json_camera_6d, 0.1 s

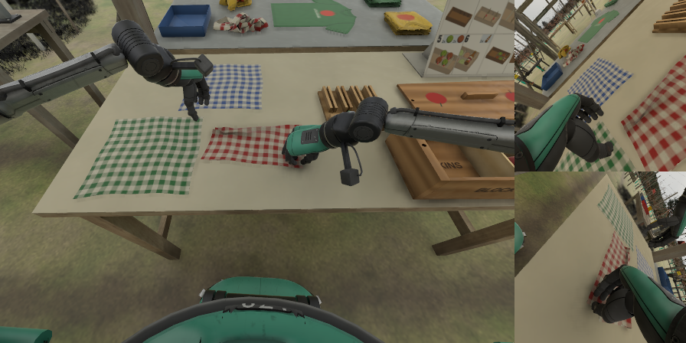R 115 -30 542, 13 31 94, -98 -13 18, 8, tips 15 35 124, 21 58 125, 4 58 125, -12 59 122, -28 62 110. L -157 -173 540, 1 56 83, -20 81 -55, 51, tips 15 -14 124, 21 -80 126, 4 -80 125, -13 -81 122, -27 -83 110. Base. Head 3 49. Camera 453, -1 -55 -83
{"right": {"position": [0.115, -0.030, 0.542], "rotation": [-0.175, 0.942, -0.285, -0.976, -0.128, 0.176], "gripper": 0.008, "thumb": [0.015, 0.035, 0.124], "index": [0.021, 0.058, 0.125], "middle": [0.004, 0.058, 0.125], "ring": [-0.012, 0.059, 0.122], "little": [-0.028, 0.062, 0.110]}, "left": {"position": [-0.157, -0.173, 0.540], "rotation": [0.979, 0.164, -0.119, -0.203, 0.813, -0.546], "gripper": 0.051, "thumb": [0.015, -0.014, 0.124], "index": [0.021, -0.080, 0.126], "middle": [0.004, -0.080, 0.125], "ring": [-0.013, -0.081, 0.122], "little": [-0.027, -0.083, 0.110]}, "base": [0.000, 0.000, 0.000], "head": [0.051, 0.849]}

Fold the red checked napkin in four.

{"right": {"position": [0.116, -0.032, 0.544], "rotation": [-0.175, 0.943, -0.284, -0.976, -0.128, 0.177], "gripper": 0.009, "thumb": [0.015, 0.036, 0.125], "index": [0.021, 0.059, 0.125], "middle": [0.004, 0.059, 0.125], "ring": [-0.012, 0.059, 0.122], "little": [-0.028, 0.062, 0.110]}, "left": {"position": [-0.157, -0.173, 0.540], "rotation": [0.979, 0.164, -0.119, -0.203, 0.813, -0.546], "gripper": 0.052, "thumb": [0.015, -0.014, 0.124], "index": [0.021, -0.081, 0.126], "middle": [0.004, -0.080, 0.125], "ring": [-0.013, -0.081, 0.122], "little": [-0.027, -0.083, 0.110]}, "base": [0.000, 0.000, 0.000], "head": [0.051, 0.849]}
